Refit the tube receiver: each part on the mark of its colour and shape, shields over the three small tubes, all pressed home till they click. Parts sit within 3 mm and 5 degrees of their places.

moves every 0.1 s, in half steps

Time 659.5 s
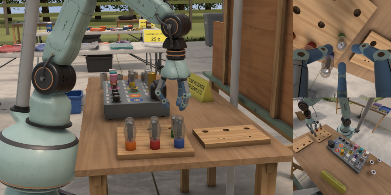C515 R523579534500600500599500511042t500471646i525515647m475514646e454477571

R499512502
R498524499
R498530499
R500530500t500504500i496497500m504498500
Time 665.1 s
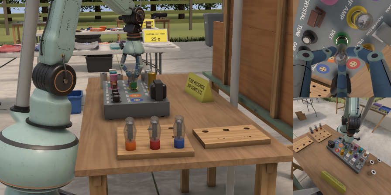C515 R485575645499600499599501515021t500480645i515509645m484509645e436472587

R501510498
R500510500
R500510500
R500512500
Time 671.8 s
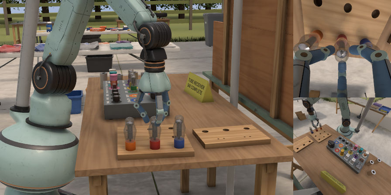C515 R505584511500600500597500474032t500476646i521512646m480512646e452477564

Rt500504499i495497498m505497498
Rt500501501i500500501m500500501
Rt500503499i495497498m505497498
Rt500507497i490494496m510494496
Rt500510495i487492493m513492493
Rt500509496
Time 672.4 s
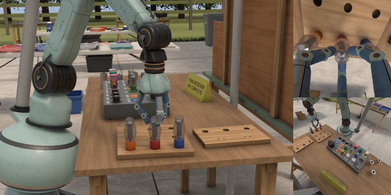C515 R505584511500600500597500474026t500478645i518510645m483510645e453477564

Ri488493494m512493494
Rt500509496
Ri488493494m513493494
R500496500t500510496i487493494
R500482500
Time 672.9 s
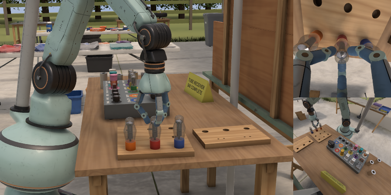C515 R505584511500600500597500474025t500479645i518510645m483510645e453477564

R501468504m513493493
R505458518
R513454538
R522454562
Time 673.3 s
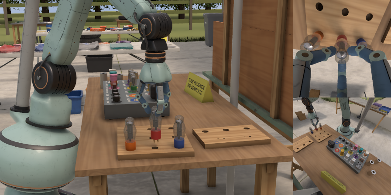C515 R507576515500600500597500474025t500479645i518510645m483510645e449475568

R526456582
R525460592
R524464596500498500500
R522466597
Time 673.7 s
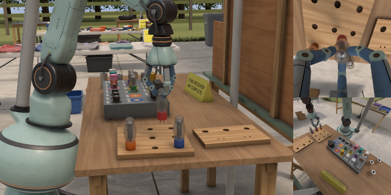C515 R512567534500600499597499475025t500479645i518510645m483510645e443473576

R519468598
R517468600502500501500
R513468598
R510468600502498501500
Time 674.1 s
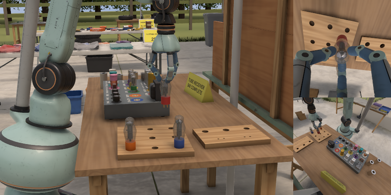C515 R516560556500600499597500475025t500479645i518510645m483510645e437472581

R508468599
R504466600
R501468601
R498468600502498501500
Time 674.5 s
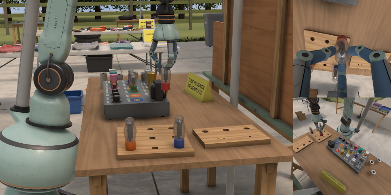C515 R517553578500600499597500476025t500479645i518510645m483510645e433471582

R495468601
R491468600
R487470599
R485472600
